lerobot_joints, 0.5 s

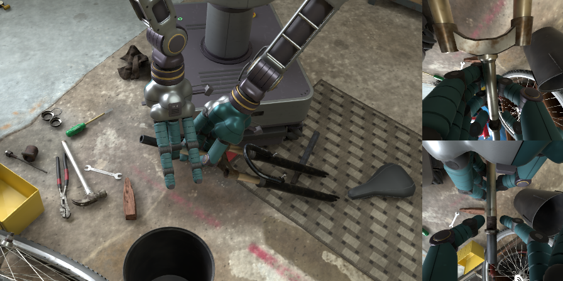R joints 27 76 -1 104 36 -22 -70, 537 -300 378, 15 -1 -99, 98 10 15, 36, tips 0 -34 232, 37 164 206, 0 30 235, -37 165 206. L joints 1 105 6 78 138 9 35, 539 -220 302, 8 -51 -86, 99 -2 10, 0, tips 0 10 231, 37 -5 235, 0 -13 235, -37 -1 232. Torso joints 15. Camera 1372 -420 1402, -62 18 -76, 20 98 7
{"right_j1.pos": 27.3, "right_j2.pos": 76.5, "right_j3.pos": -0.9, "right_j4.pos": 104.4, "right_j5.pos": 35.7, "right_j6.pos": -22.4, "right_j7.pos": -70.0, "right_grip.pos": 18, "right_thumb_x.pos": 0.0, "right_thumb_y.pos": -34.3, "right_thumb_z.pos": 232.0, "right_index_x.pos": 36.8, "right_index_y.pos": 164.3, "right_index_z.pos": 206.4, "right_middle_x.pos": 0.0, "right_middle_y.pos": 30.5, "right_middle_z.pos": 234.7, "right_ring_x.pos": -36.8, "right_ring_y.pos": 164.8, "right_ring_z.pos": 206.1, "left_j1.pos": 1.4, "left_j2.pos": 104.5, "left_j3.pos": 5.5, "left_j4.pos": 77.8, "left_j5.pos": 137.6, "left_j6.pos": 8.7, "left_j7.pos": 35.3, "left_grip.pos": 0, "left_thumb_x.pos": 0.0, "left_thumb_y.pos": 9.8, "left_thumb_z.pos": 230.6, "left_index_x.pos": 36.8, "left_index_y.pos": -5.1, "left_index_z.pos": 234.6, "left_middle_x.pos": 0.0, "left_middle_y.pos": -12.6, "left_middle_z.pos": 235.2, "left_ring_x.pos": -36.8, "left_ring_y.pos": -1.0, "left_ring_z.pos": 232.1, "t1.pos": 15.1}

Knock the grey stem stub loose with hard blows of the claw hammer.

{"right_j1.pos": 27.4, "right_j2.pos": 76.5, "right_j3.pos": -0.8, "right_j4.pos": 104.4, "right_j5.pos": 35.6, "right_j6.pos": -22.5, "right_j7.pos": -70.0, "right_grip.pos": 10, "right_thumb_x.pos": 0.0, "right_thumb_y.pos": -25.3, "right_thumb_z.pos": 231.9, "right_index_x.pos": 36.9, "right_index_y.pos": 163.9, "right_index_z.pos": 205.9, "right_middle_x.pos": 0.0, "right_middle_y.pos": 21.4, "right_middle_z.pos": 234.7, "right_ring_x.pos": -36.9, "right_ring_y.pos": 164.9, "right_ring_z.pos": 206.4, "left_j1.pos": 0.4, "left_j2.pos": 103.8, "left_j3.pos": 4.9, "left_j4.pos": 78.4, "left_j5.pos": 138.4, "left_j6.pos": 8.7, "left_j7.pos": 35.6, "left_grip.pos": 0, "left_thumb_x.pos": 0.0, "left_thumb_y.pos": -5.8, "left_thumb_z.pos": 223.3, "left_index_x.pos": 36.9, "left_index_y.pos": 5.0, "left_index_z.pos": 230.4, "left_middle_x.pos": 0.0, "left_middle_y.pos": 0.3, "left_middle_z.pos": 230.0, "left_ring_x.pos": -36.9, "left_ring_y.pos": 2.5, "left_ring_z.pos": 230.6, "t1.pos": 15.4}
